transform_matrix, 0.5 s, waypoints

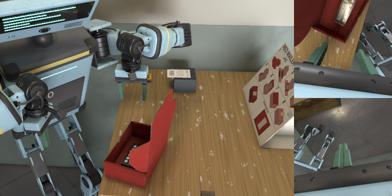R 343 -149 198, 2 -1 -100, 68 -74 2, 0. L 358 195 231, 0 0 -100, -74 -68 -1, 72. Base. Camera 1158 -383 917, -64 51 -58, 63 77 -1
right matrix: 0.737 0.676 0.017 0.343 0.676 -0.737 -0.005 -0.149 0.009 0.016 -1.000 0.198; gripper: 0.000
left matrix: 0.678 -0.735 0.002 0.358 -0.735 -0.678 0.005 0.195 -0.002 -0.005 -1.000 0.231; gripper: 0.072
base: 0.000 0.000 0.000

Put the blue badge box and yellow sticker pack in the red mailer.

right matrix: 0.737 0.675 0.023 0.342 0.676 -0.737 -0.011 -0.148 0.009 0.024 -1.000 0.297; gripper: 0.003
left matrix: 0.692 -0.722 0.007 0.353 -0.722 -0.692 0.006 0.199 0.000 -0.009 -1.000 0.337
